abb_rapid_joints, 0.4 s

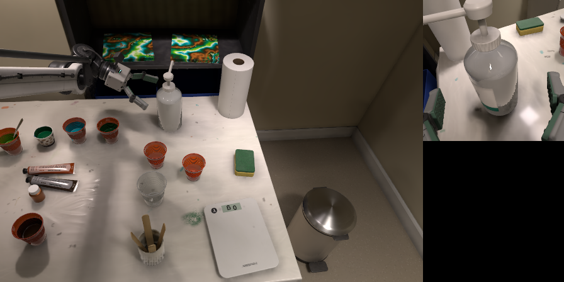R joints 14 72 125 -65 90 -90, 813 -430 141, -22 -88 -42, -97 24 0, 126. Torso joints 311. Camera -32 -475 837, 65 -14 -74, -13 -99 7
MoveAbsJ [14.2,72.2,124.8,-65.0,90.0,-90.0], vmax, fine, tool0;
g_MoveTo 126.0;
Set_torso [311.0];

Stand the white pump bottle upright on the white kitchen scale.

MoveAbsJ [18.3,75.9,125.9,-64.7,86.0,-91.7], vmax, fine, tool0;
